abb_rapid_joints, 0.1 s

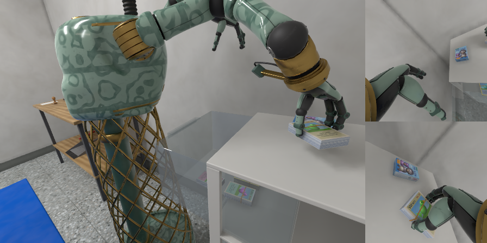R joints 111 0 -57 95 -68 60 74, 437 -372 278, 0 0 -100, 100 1 0, 53, tips 13 7 105, 17 72 105, 3 72 105. L joints 138 1 78 95 100 77 -89, 369 -53 462, 0 0 -100, -100 0 0, 81, tips 13 10 103, 18 -89 104, 3 -89 105. Torso joints 721. Camera 139 -664 446, 7 93 -36, 99 -11 -9
T_ROB_R: MoveAbsJ [110.7,-0.2,-57.0,94.7,-67.7,60.3,73.7], vmax, fine, tool0;
T_ROB_R: g_MoveTo 52.7;
T_ROB_R: Set_thumb [13.1,6.8,104.8];
T_ROB_R: Set_index [17.4,72.0,105.2];
T_ROB_R: Set_middle [3.2,72.2,105.2];
T_ROB_L: MoveAbsJ [138.4,1.4,77.7,95.0,100.4,77.3,-88.8], vmax, fine, tool0;
T_ROB_L: g_MoveTo 80.6;
T_ROB_L: Set_thumb [12.7,10.3,103.3];
T_ROB_L: Set_index [17.8,-89.0,104.3];
T_ROB_L: Set_middle [3.5,-89.5,105.3];
Set_torso [721.2];

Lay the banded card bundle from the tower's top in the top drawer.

T_ROB_R: MoveAbsJ [112.3,-3.6,-55.8,100.5,-66.5,62.1,68.7], vmax, fine, tool0;
T_ROB_R: g_MoveTo 38.2;
T_ROB_R: Set_thumb [13.9,26.8,102.7];
T_ROB_R: Set_index [17.8,59.5,104.5];
T_ROB_R: Set_middle [3.5,63.9,104.1];
T_ROB_L: MoveAbsJ [137.5,4.5,77.8,101.2,100.1,75.6,-88.5], vmax, fine, tool0;
